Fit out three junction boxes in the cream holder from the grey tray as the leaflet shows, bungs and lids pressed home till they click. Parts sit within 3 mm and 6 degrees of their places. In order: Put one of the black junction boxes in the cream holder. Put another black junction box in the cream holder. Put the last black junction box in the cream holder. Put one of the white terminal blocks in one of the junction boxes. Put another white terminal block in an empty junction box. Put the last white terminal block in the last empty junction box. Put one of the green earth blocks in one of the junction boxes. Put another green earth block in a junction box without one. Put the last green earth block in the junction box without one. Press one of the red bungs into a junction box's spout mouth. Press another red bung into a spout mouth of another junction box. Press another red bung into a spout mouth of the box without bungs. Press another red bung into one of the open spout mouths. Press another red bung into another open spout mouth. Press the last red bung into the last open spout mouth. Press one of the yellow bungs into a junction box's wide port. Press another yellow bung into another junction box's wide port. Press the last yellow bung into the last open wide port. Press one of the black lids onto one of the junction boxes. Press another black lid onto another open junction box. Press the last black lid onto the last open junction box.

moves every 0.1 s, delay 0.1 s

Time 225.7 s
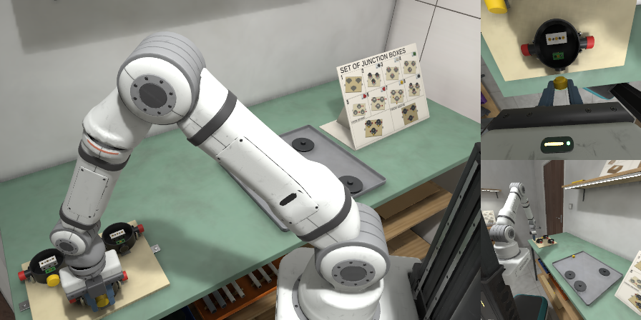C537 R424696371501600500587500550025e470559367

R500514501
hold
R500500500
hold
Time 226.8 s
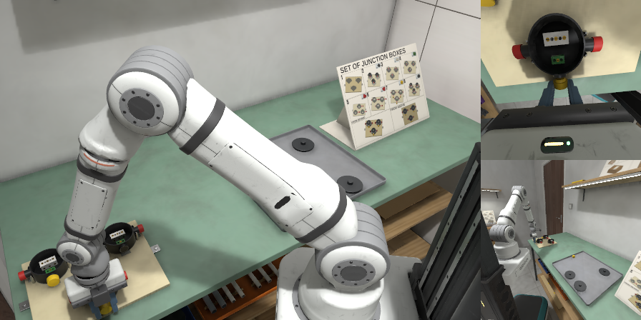C537 R423701372500600500587500550025e468561368

R497499505
R497500505
R497500505
R497500505
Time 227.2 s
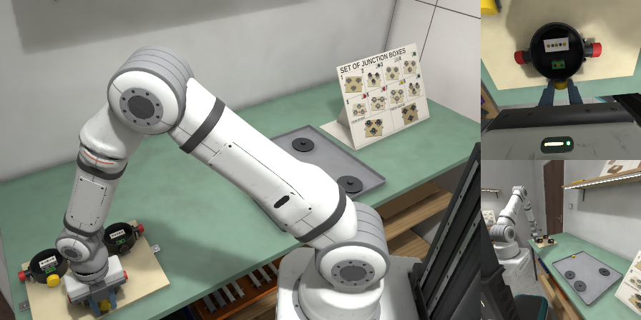C537 R422701374500600500587500550025e468561369

hold
R498500501
R498500500
hold
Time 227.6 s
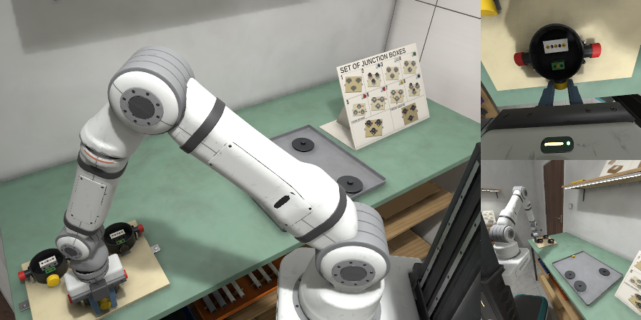C537 R422701374500600500586500550025e468561369

hold
R500500500500500500500
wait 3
R500500501500500500510
R500500501500500500508
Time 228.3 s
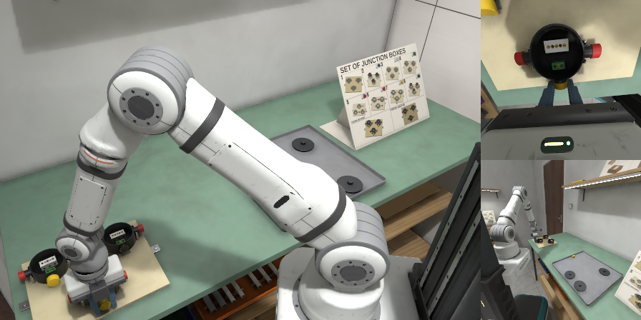C537 R422701374500600500586500550025e468561369

hold
R500500500
hold
hold
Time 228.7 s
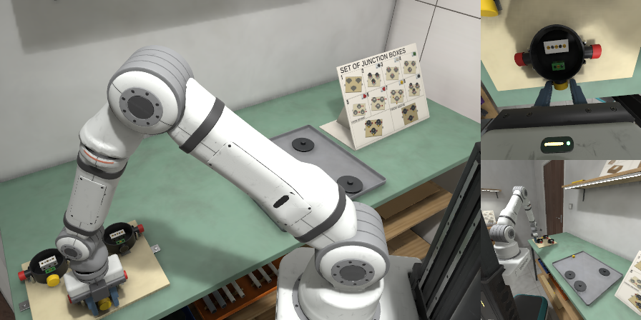C537 R422701374500600500586500550035e468561369

hold
hold
hold
R499488500
R500475502500501500500
